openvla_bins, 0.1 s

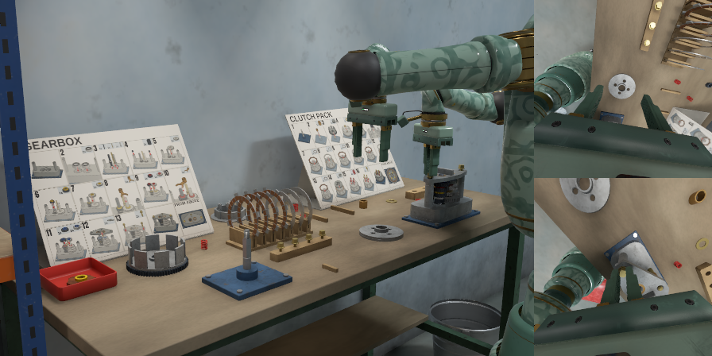R 433 -19 1564, 0 98 20, -34 -19 92, 12. L 243 -56 1390, -1 98 22, -66 -17 73, 67. Base. Camera 466, 0 -98 -22

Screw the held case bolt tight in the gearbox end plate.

128 128 128 129 171 137 0 128 128 128 128 128 128 156 128 128 128
